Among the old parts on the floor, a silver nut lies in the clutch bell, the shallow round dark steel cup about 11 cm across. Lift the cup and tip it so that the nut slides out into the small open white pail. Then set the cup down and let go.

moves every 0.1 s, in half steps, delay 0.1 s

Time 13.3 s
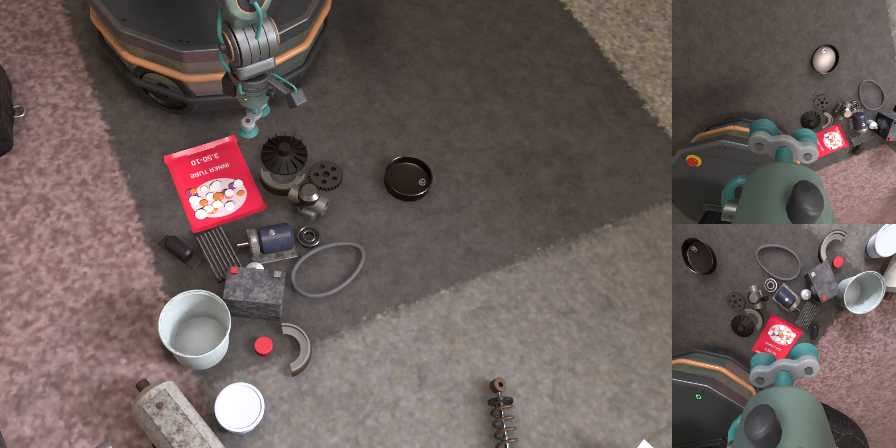C561 R482732428500600501464500407040e466609462 L546725510500600499465499406040e541632574

hold
R503504503500504500500
R511510505500508500500
R524522510500518500500
R537534518500526500500
R544544522500534500500
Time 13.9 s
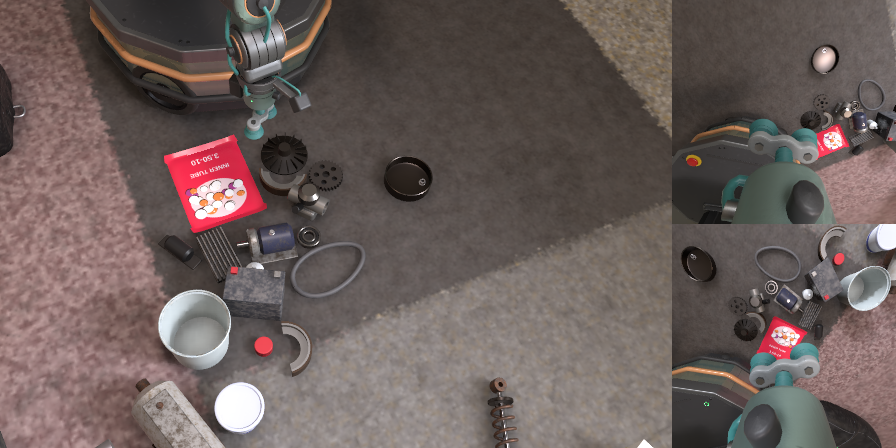C561 R486736430500600501454500411040e470612460 L546725510500600499465499406040e541632574

R550546523500538498500
R552548524500538498500
R551548525500538500500
R549548525500538500500
R551548525500538498500
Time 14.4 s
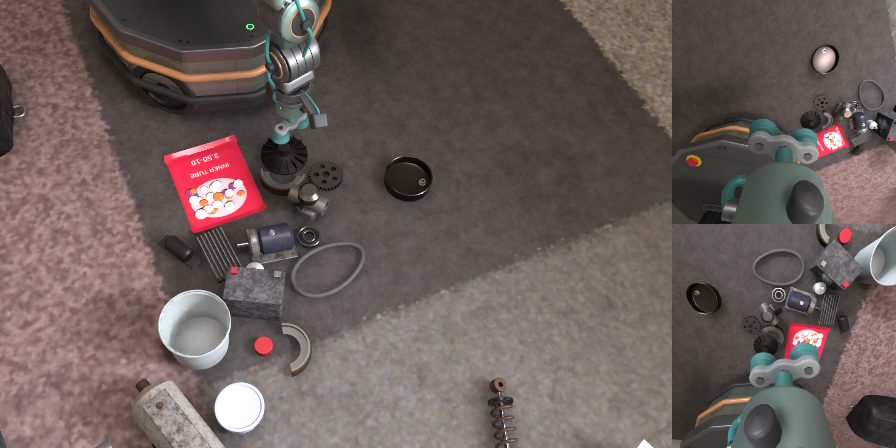C561 R498747436499600500429500430040e480620456 L546726510500600499465499406040e541632574

R552548524500538498500
R552548524500538498500
R552548524500540500500
R551548525500540500500
R549548525500538498500
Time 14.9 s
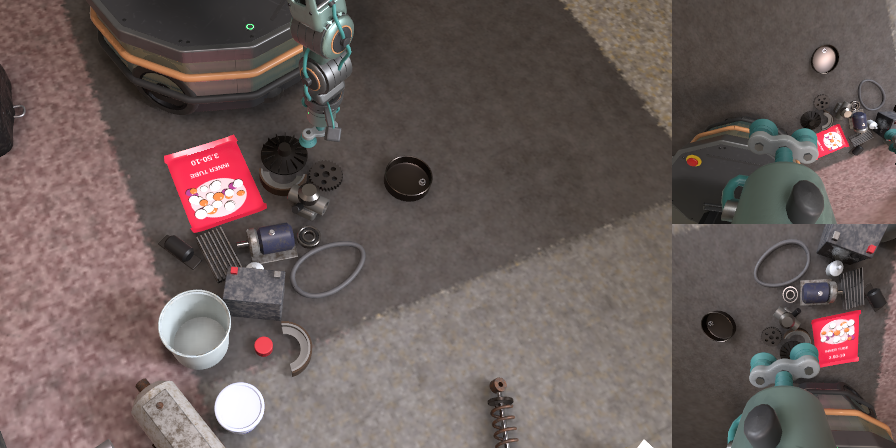C561 R513761442499600500408499462040e495633454 L546726510500600499465499406040e541632574

R550548523500538498500
R552548524500538500500
R551548525500538500500
R551548525500538498500
R552548524500538498500
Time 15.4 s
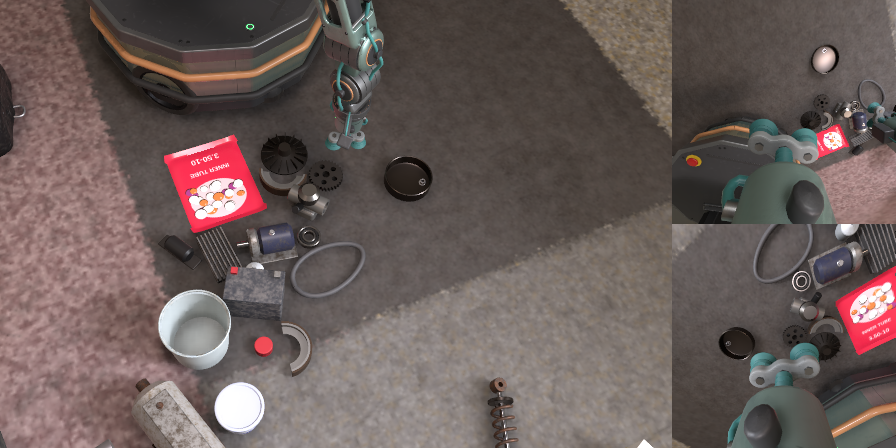C561 R525773447499600500400499492040e504644454 L546726510500600499465499406040e541632574

R552548524500540500500
R550548523500540500500
R549548525500538498500
R551548525500538498500
R551548525500538500500
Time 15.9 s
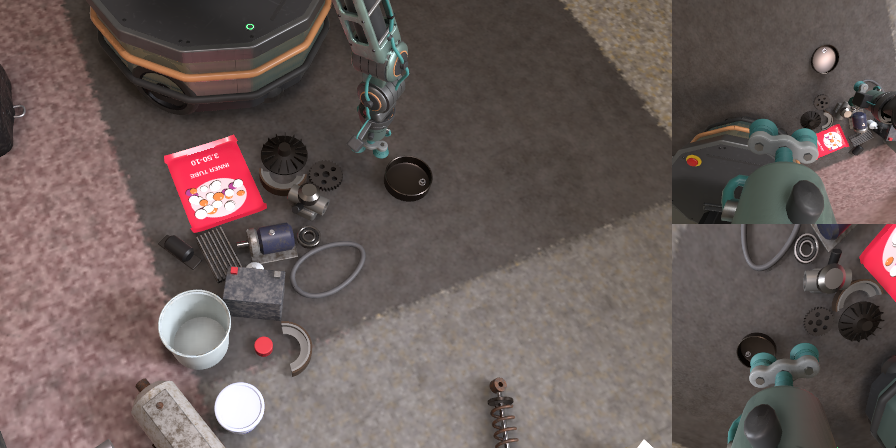C561 R539785453500600501404500527040e512658456 L546726510500600499465499406040e541632574

R550548523500538500500
R550548523498538500500
R552548524498538500500
R550546523500538500500
R550548523500538498500
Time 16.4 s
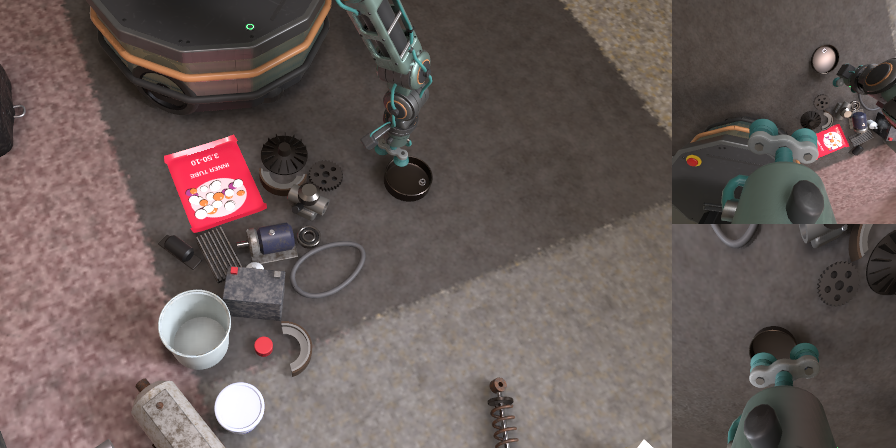C561 R552798459499600500419499558040e518674460 L546726510500600499465499406040e541632574

R549548525500538498500
R548544523498536500500
R539536518498528500500
R526524513500520498500
R515514508500512498500
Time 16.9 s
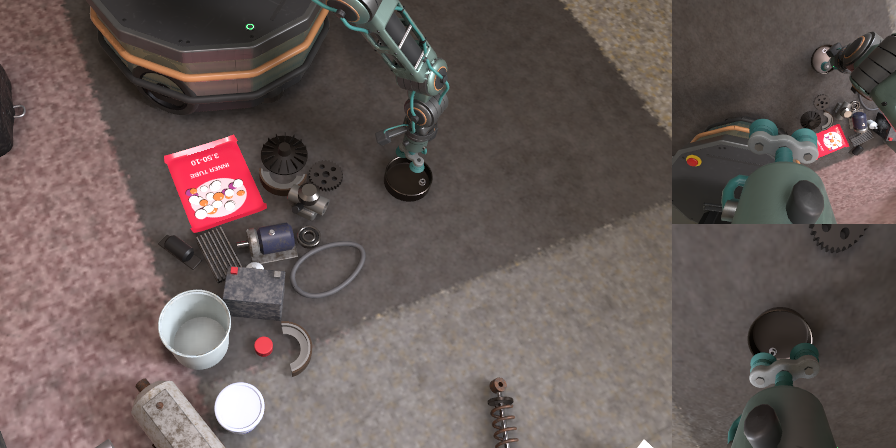C561 R564809464499600500440500580040e522690466 L546726510500600499465499406040e541632574

hold
R502500500
hold
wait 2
R497514495
R494530490
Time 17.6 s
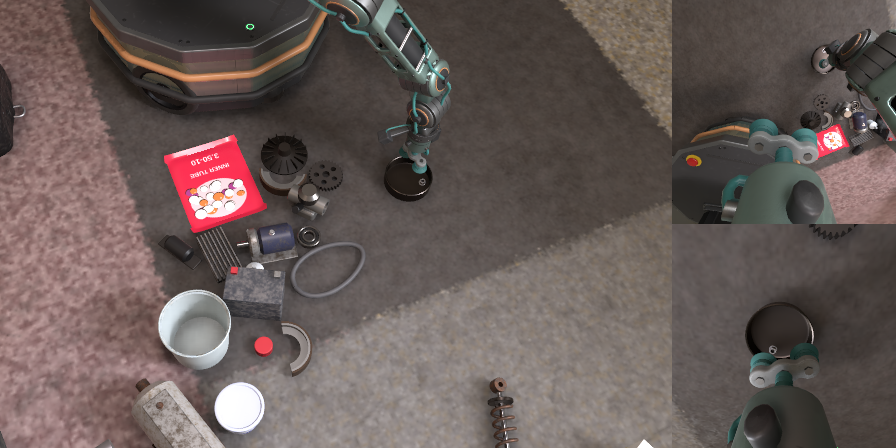C561 R565810465500600500443500582040e522693467 L546726510500600499465499406040e541632574

R491552485
R491564485500500500460
R492568490
R495560495
R498546500
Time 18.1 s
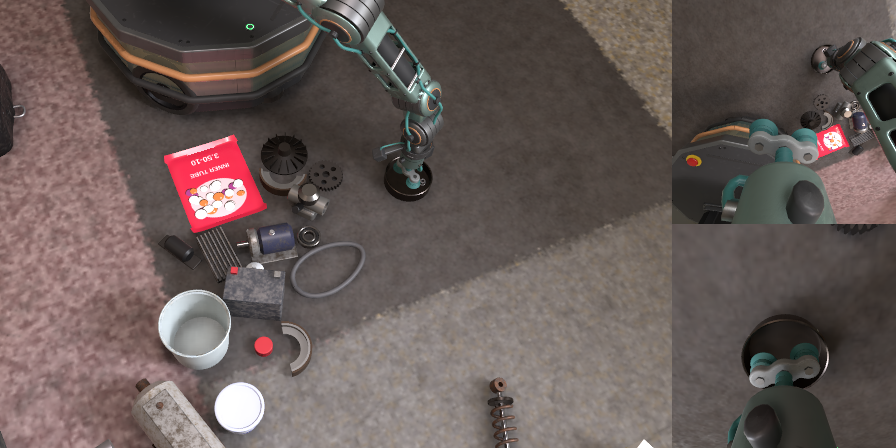C561 R564823462499600500443499582040e520706468 L546726510500600499465499406040e541632574

R500534502
R500520500
hold
R500498498
R500484498
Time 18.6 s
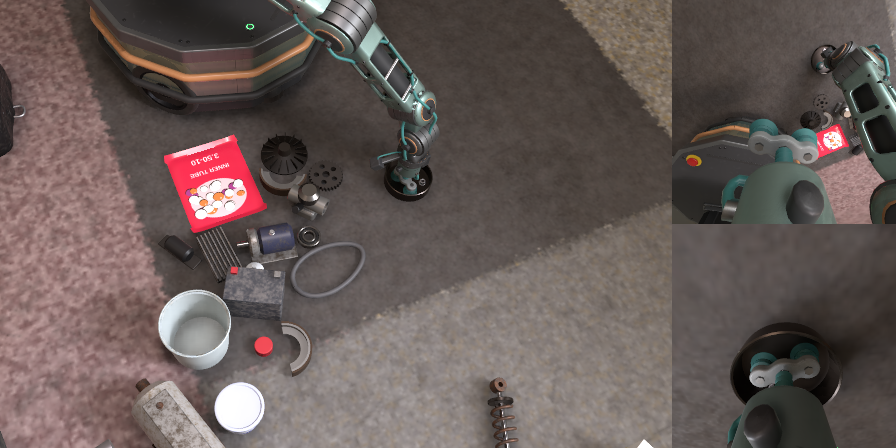C561 R563830462499600500443499582000e519714471 L546725510500600499465499406040e541632574

R500458498
R502434499
R504438501
R502454500500498500500
R500474500
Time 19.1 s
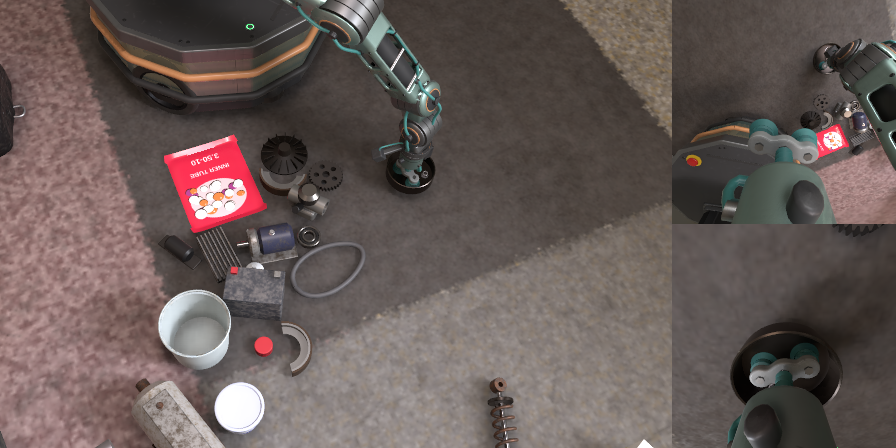C561 R563820462500600500443500582000e520703467 L546725510500600499465499406040e541632574

R500488498500500500500
R500496500
hold
R500492500
R499480498500498500500
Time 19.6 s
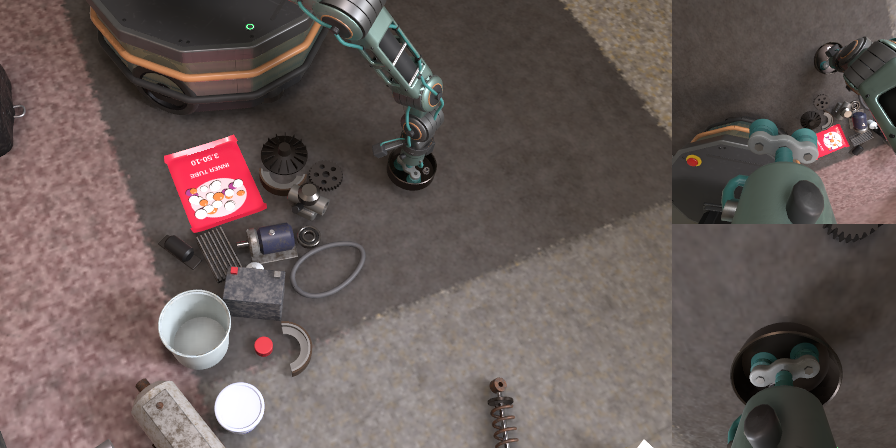C561 R563818462500600500442500582000e521700466 L546726510500600499465499406040e541632574

R496464493500496500500
R488438482496492499500
R480416474494488499500e498406477
R468406463492486498500
R459408452490486499500
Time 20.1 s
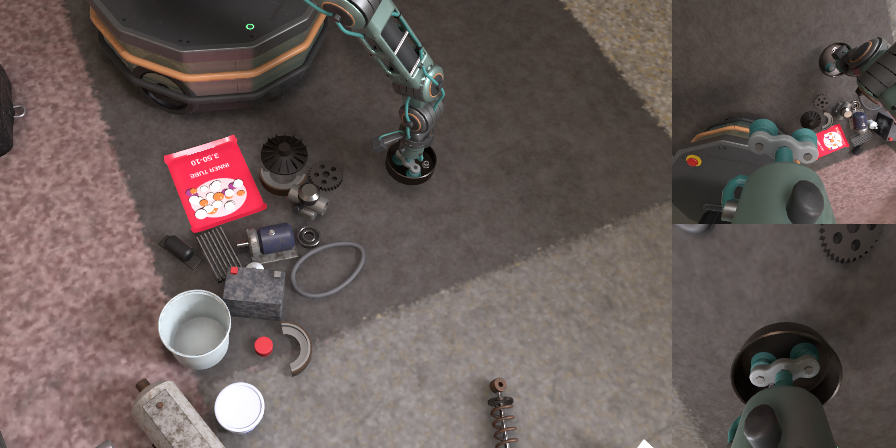C561 R561806459501600497438503578000e520687462 L546726510500600499465499406040e541632574

R451418442486488498500
R444426436484488496500
R438436428484488496500
R434444425483488496500
R433454423481488495500
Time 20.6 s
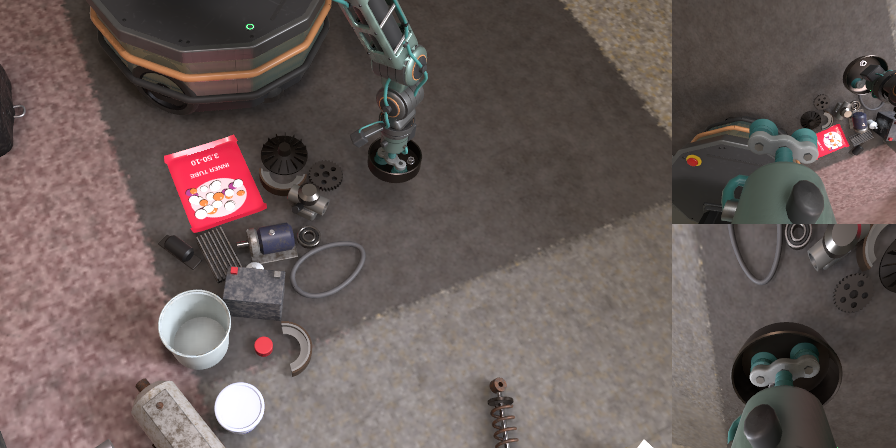C561 R545785442505599484429515568000e510661453 L546726510500600499465499406040e541632574

R431460423481490495500
R428466420481490493500
R426470417479490493500
R426476417479492493500
R426480417479492493500e454486463
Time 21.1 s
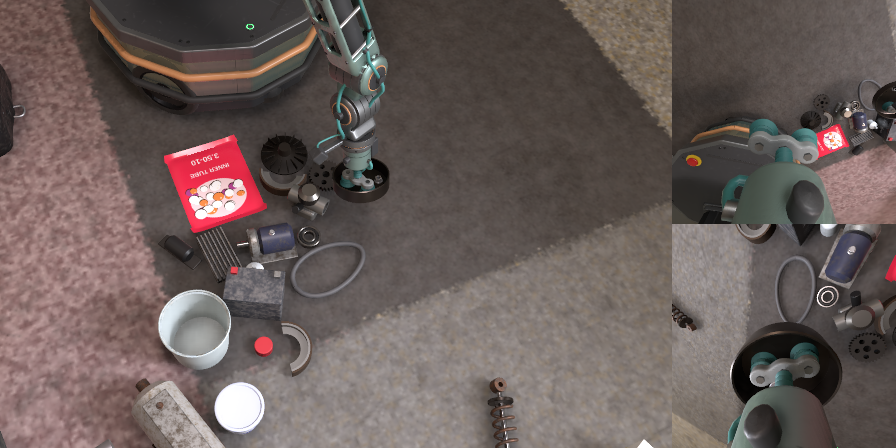C561 R528777424512594469424529558000e501653445 L546726510500600499465499406040e541632574

R426484417480492491500e450492460
R425486415478492490500e445498457
R424488417478492488500e439504456
R424490417476492488500e435510455
R422492416476494488500
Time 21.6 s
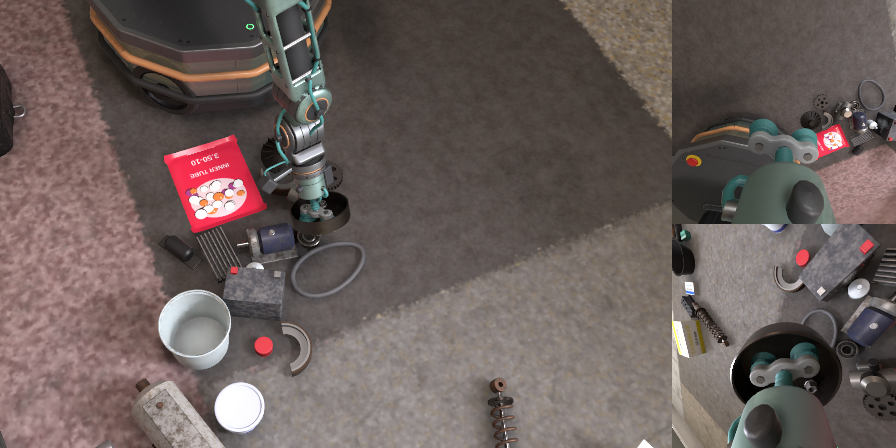C561 R509774402522586453423545545000e487652435 L546726510500600499465499406040e541632574

R425494415476494488500
R425498415474494487500
R424500417475494485500
R422502416473494483500
R422504416473492483500
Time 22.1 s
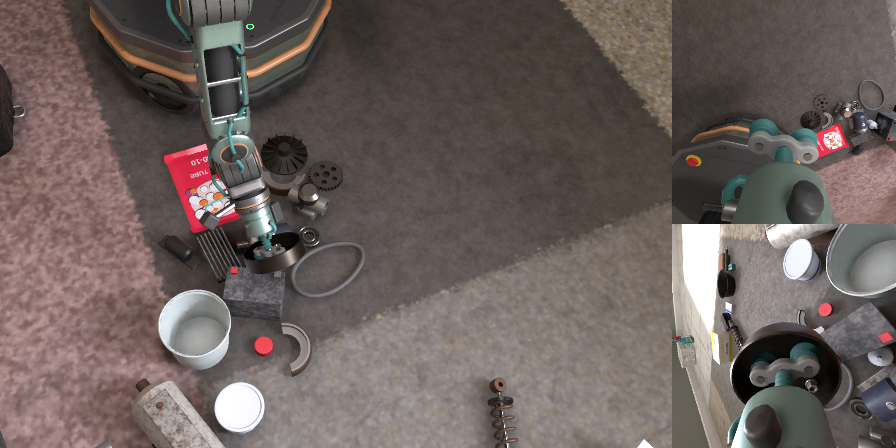C561 R489774381534570438427561529000e469659423 L546726510500600499465499406040e541632574

R424508417471494482500
R424508417471494482500
R429508422471494482500
R435508430474494481500
R450506446477496484500
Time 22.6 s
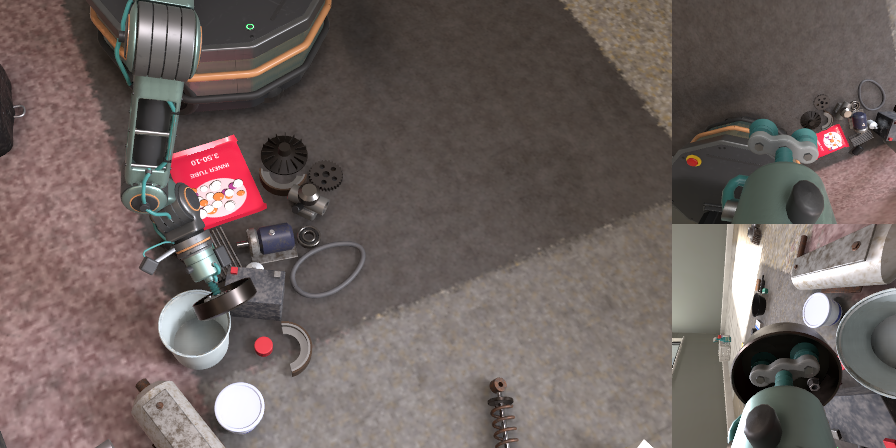C561 R468777357548545425437577505000e449683415 L546726510500600499465499406040e541632574

R466502464484498490500
R484498483
R497498495499500498500
hold
hold
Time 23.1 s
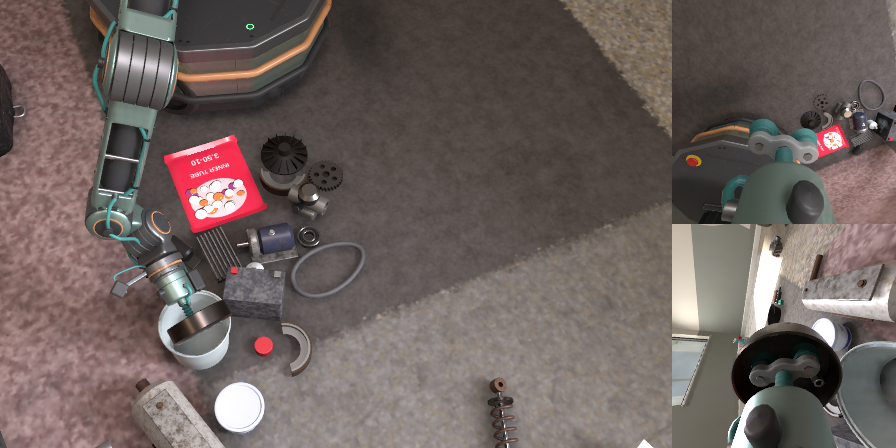C561 R462778351552534421442581497000e444690415 L546726510500600499465499406040e541632574

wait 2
R501496502
hold
R502496500
hold
R500496500
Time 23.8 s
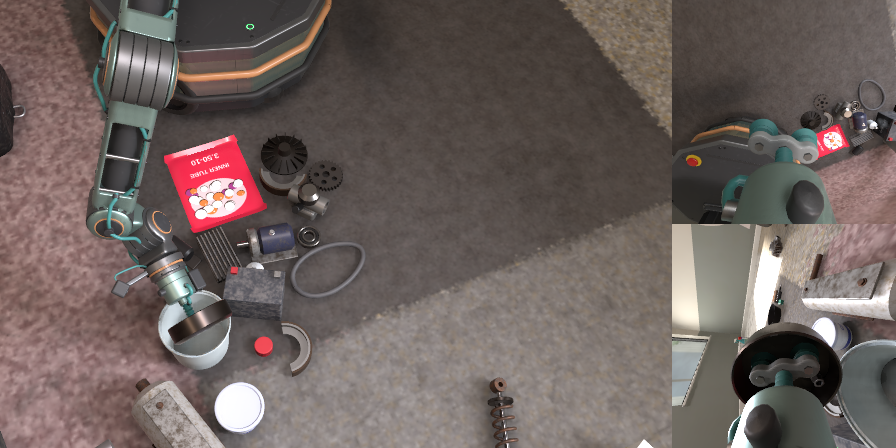C561 R462778351552534421442581497000e445690415 L546726510500600499465500406040e541632574

hold
R500496502499500498500
R497496503493500494500
R494494507486500490500
R491492510479500486500
R491490512473500483500
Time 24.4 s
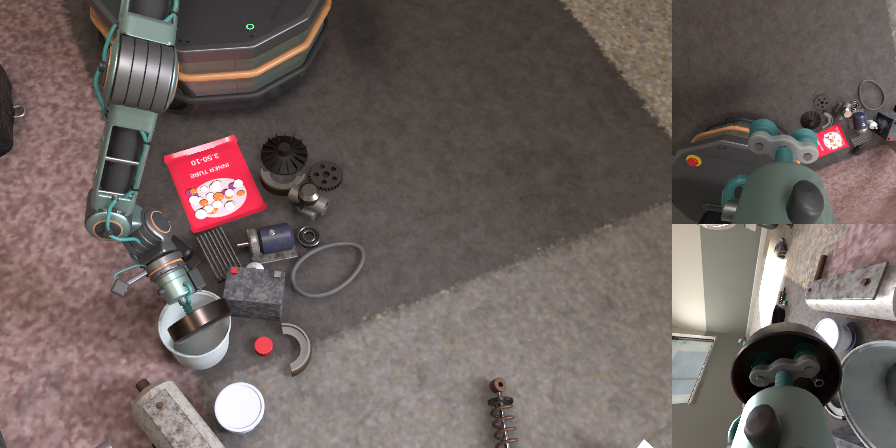C561 R462777352553528420445583493000e444693415 L546726510500600499465499406040e541632574

R488492514472500480500
R484496514470502480500e533594525
R484498514470502480500e559600536
R492496516470500480500e551592542
R494494517469500478500e526576536
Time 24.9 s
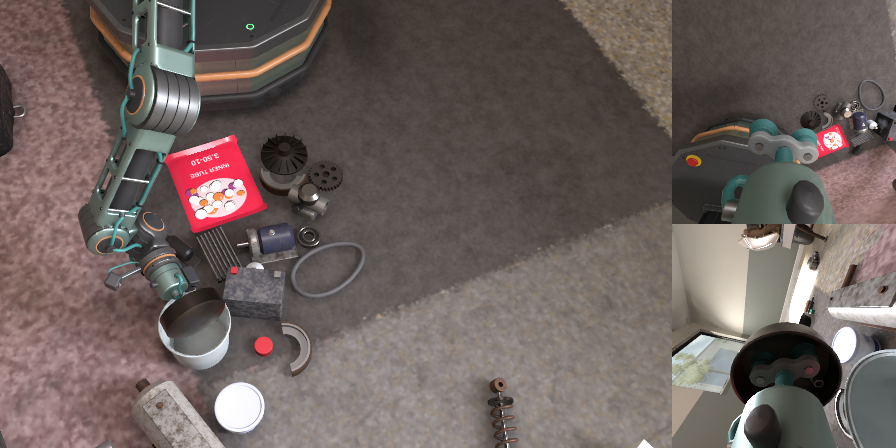C561 R459776355555499416458586472000e450714421 L546726510500600499465500406040e541632574

R489496518469502478500e507558529
R489498518468502479500e496544524
R492496516468500479500e485536519
R492496516470500480500e475534518
R492498515475500483500
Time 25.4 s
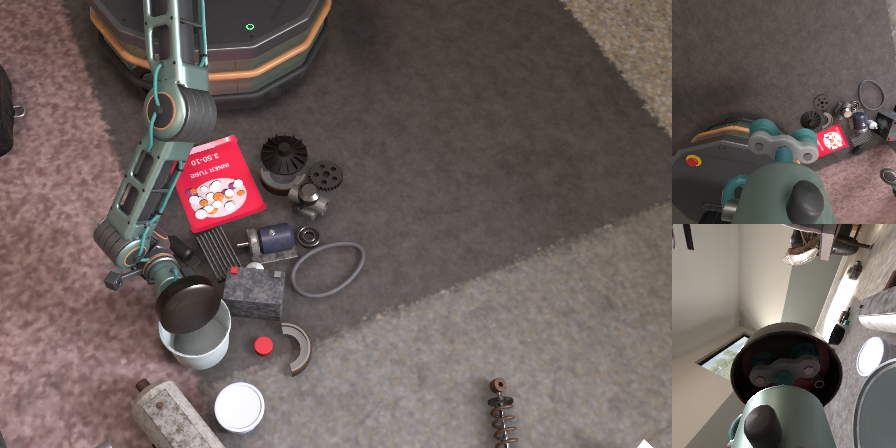C561 R456776359552466422475581448000e452730428 L546726510500600499465499406040e541632574

R494498509482500489500e463528515
R495498503489500493500e466522512
hold
R500496500
hold
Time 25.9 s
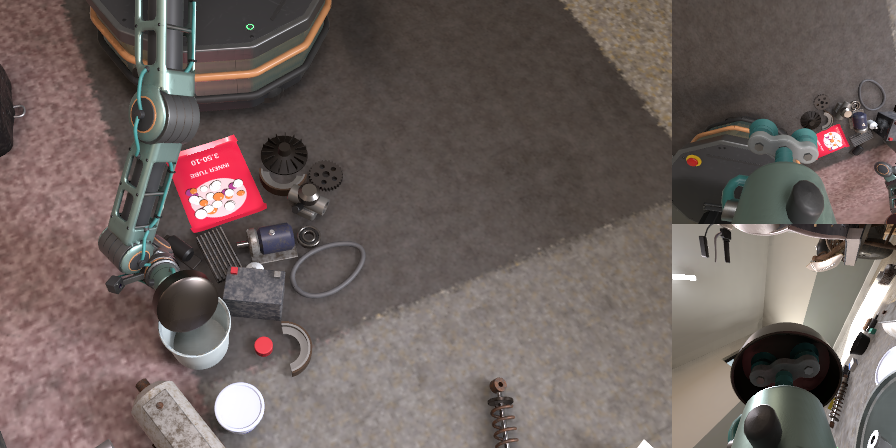C561 R455776361548450428482575436000e444736432 L546726509500600500465500406040e541632574

hold
hold
hold
hold
hold
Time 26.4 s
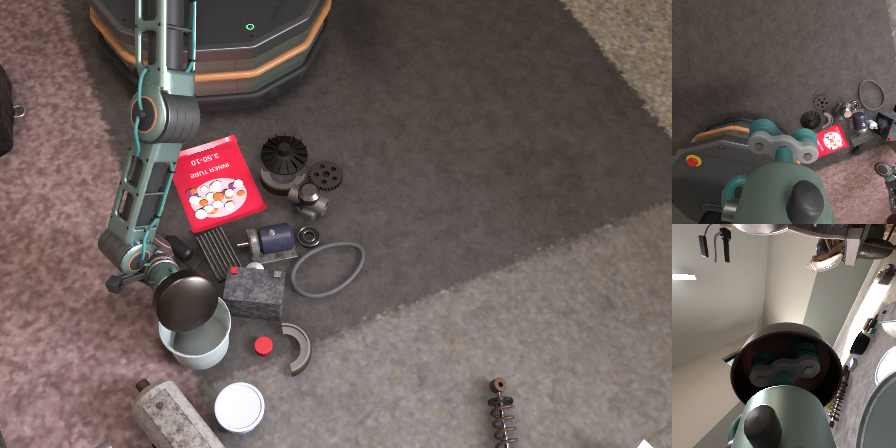C561 R455776361548450428482575437000e444736432 L546726509500600500465500406040e541632574

hold
R502496499503500503500
R505494495511500507500e521482491
R509492490519500513500e539468483
R510490484525500517500e551456478
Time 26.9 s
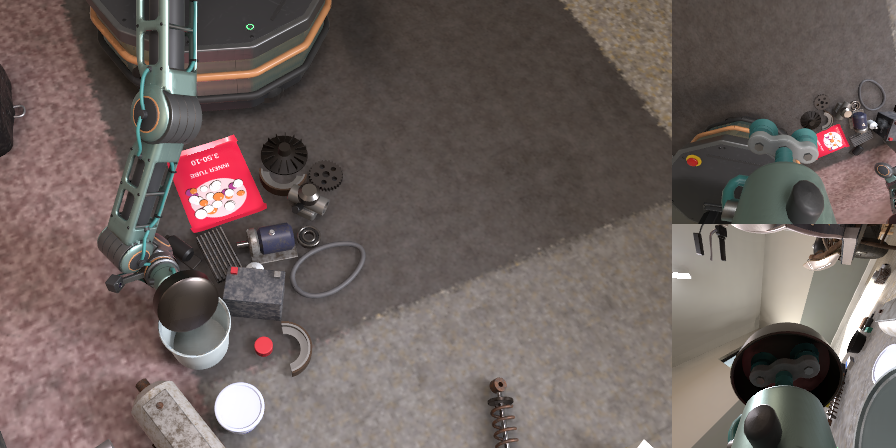C561 R455776361549454426480577439000e446735431 L546726509500600500465500406040e541632574

R513490483528500520500e553448476
R513490483532500521500e548442475
R513492483534500521500
R511494482532500521500
R501498490532500521500
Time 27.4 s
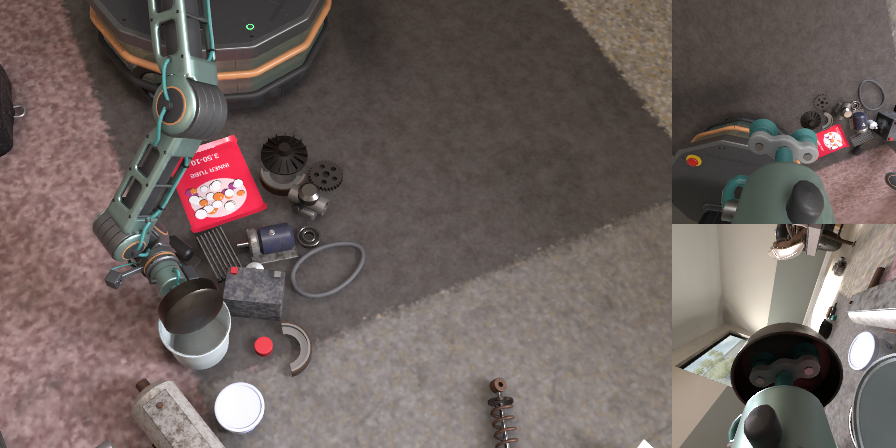C561 R458775357554484417466586461000e458721425 L546726510500600500465500406040e541632574

R489502501533498523500
R472506513533498523500
R459510523532500521500
R451512529532500521500
R449512530534500521500
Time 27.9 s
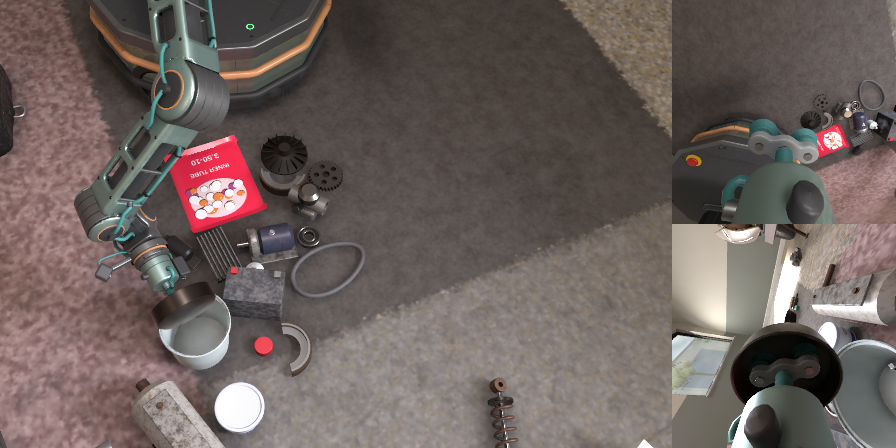C561 R452777359553523418447584489000e460708420 L546726510500600500465500406040e541632574

R448512532533498523500
R446514532533498523500
R446514532533500523500e500474494
R447512530531500522500e488462489
R449512530532500521500e478458488
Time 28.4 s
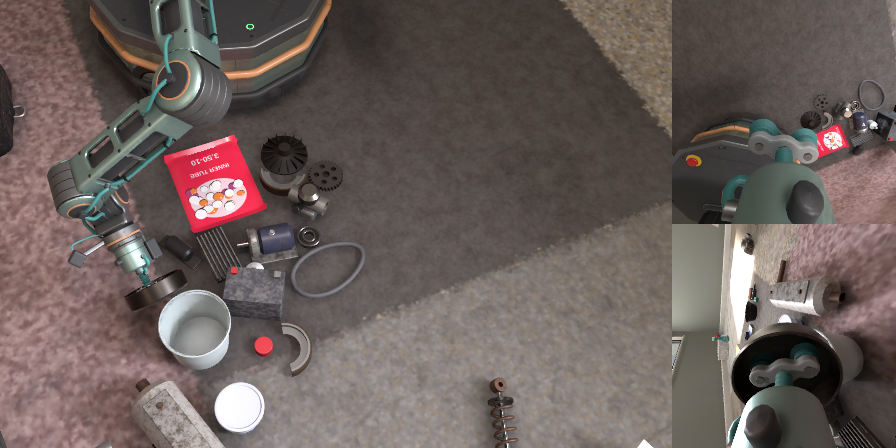C561 R438782368545556431432572513000e459701418 L546726510500600500465500406040e541632574

R448514532534500521500e478458490
R446514532535500523500e485466494
R446514532533498523500
R449518530533498523500
R452526527533500523500
